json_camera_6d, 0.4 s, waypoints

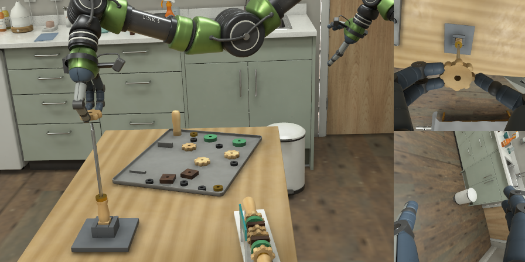R 481 -310 1978, -42 28 86, 15 -92 37, 126, tips 0 -75 146, 12 74 147, -12 74 147. L -227 -27 1185, 5 94 35, -9 35 -93, 39, tips 0 29 128, 12 -27 130, -12 -27 130. Base. Camera 675, -6 -93 -35
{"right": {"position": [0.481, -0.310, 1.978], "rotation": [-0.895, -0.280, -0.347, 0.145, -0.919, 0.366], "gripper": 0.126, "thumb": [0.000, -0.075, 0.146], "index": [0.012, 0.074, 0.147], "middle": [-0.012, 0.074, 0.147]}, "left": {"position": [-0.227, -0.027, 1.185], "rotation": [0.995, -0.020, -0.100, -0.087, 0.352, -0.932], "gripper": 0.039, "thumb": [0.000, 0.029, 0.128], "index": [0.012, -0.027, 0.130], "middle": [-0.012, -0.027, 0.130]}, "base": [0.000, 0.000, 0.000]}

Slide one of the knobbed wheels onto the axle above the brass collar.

{"right": {"position": [0.481, -0.310, 1.978], "rotation": [-0.895, -0.281, -0.347, 0.146, -0.919, 0.367], "gripper": 0.126, "thumb": [0.000, -0.075, 0.146], "index": [0.012, 0.074, 0.147], "middle": [-0.012, 0.074, 0.147]}, "left": {"position": [-0.224, 0.000, 1.196], "rotation": [0.995, -0.021, -0.101, -0.087, 0.352, -0.932], "gripper": 0.024, "thumb": [0.000, 0.024, 0.127], "index": [0.012, -0.022, 0.128], "middle": [-0.012, -0.022, 0.128]}, "base": [0.000, 0.000, -0.001]}
